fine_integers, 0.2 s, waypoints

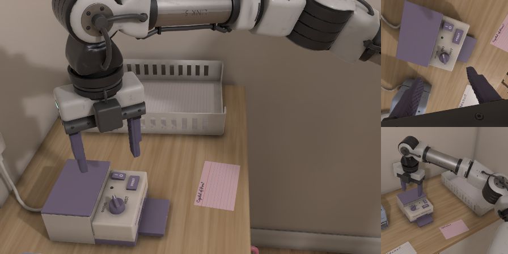R 620 521 179, 1 1 -100, -24 -97 -1, 70. Camera 198 710 567, 62 -51 -60, -64 -77 0
61970,52148,17851,-31104,3716,-134,7030

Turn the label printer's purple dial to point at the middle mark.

62020,52075,18258,-31126,3712,-159,7030
